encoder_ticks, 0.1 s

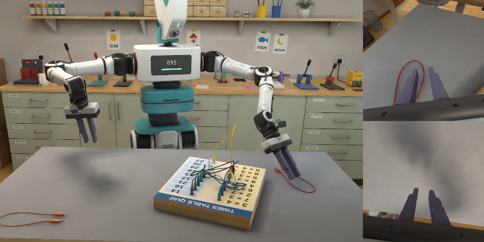R joints 76 79 -78 101 -80 97 43, 359 -407 152, -21 16 -96, -36 -93 -8, 27. L joints 81 39 -110 69 -136 46 83, 703 368 54, 63 26 -73, 38 -93 0, 27. Torso joints 377. Base. Camera 1744 -385 660, -92 25 -30, 26 97 1
2913,2948,1163,3199,1143,3147,2540,27,2974,2492,791,2835,499,2571,2992,27,377,0,0,2048

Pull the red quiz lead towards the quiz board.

2913,2947,1163,3198,1143,3147,2540,27,2960,2468,794,2775,520,2543,2962,27,377,0,0,2048
